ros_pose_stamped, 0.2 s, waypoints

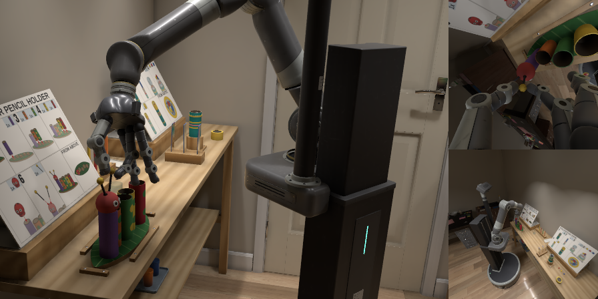R 157 570 216, -40 37 -84, 7 -90 -43, 15, tips 0 -22 176, 30 95 176, 0 17 178, -30 103 173. Base. Camera -850 1088 612, 73 -62 -29, -63 -77 4
pose: {position: {x: 0.1569, y: 0.5702, z: 0.2161}, orientation: {x: -0.955, y: -0.079, z: 0.194, w: 0.212}}
gripper: {position: 0.0152}
thumb: {thumb_x: 0.0000, thumb_y: -0.0215, thumb_z: 0.1757}
index: {index_x: 0.0303, index_y: 0.0950, index_z: 0.1760}
middle: {middle_x: 0.0000, middle_y: 0.0169, middle_z: 0.1782}
ring: {ring_x: -0.0303, ring_y: 0.1031, ring_z: 0.1734}
base: {forward: 0.0000, left: 0.0000, turn_left: 0.000}

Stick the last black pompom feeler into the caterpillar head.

pose: {position: {x: 0.1587, y: 0.5690, z: 0.2199}, orientation: {x: -0.955, y: -0.079, z: 0.194, w: 0.212}}
gripper: {position: 0.0247}
thumb: {thumb_x: 0.0000, thumb_y: -0.0265, thumb_z: 0.1757}
index: {index_x: 0.0303, index_y: 0.1030, index_z: 0.1720}
middle: {middle_x: 0.0000, middle_y: 0.0239, middle_z: 0.1781}
ring: {ring_x: -0.0303, ring_y: 0.1091, ring_z: 0.1694}
base: {forward: 0.0001, left: 0.0000, turn_left: 0.000}
